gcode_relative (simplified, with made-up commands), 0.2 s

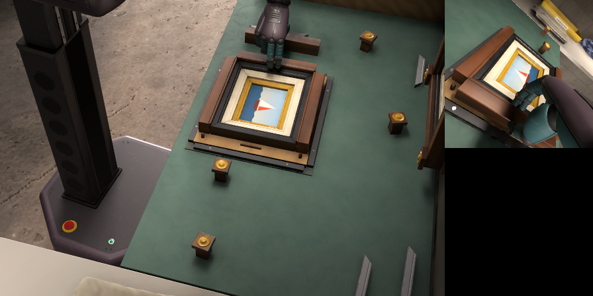R 480 132 61, 1 -2 -100, 12 -99 3, 25, tips 15 27 124, 24 67 125, 6 67 125, -10 43 56, -22 42 50. Base. Camera 787 -996 1043, -25 61 -75, 93 38 0

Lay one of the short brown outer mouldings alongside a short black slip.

G91 G1 X0.4 Y-0.2 Z-2.4 A0.0 B0.0 C0.0 S11.1
M100 (thumb) -0.7 -16.5 5.0
M100 (index) 1.2 8.5 2.0
M100 (middle) -0.2 8.5 2.9
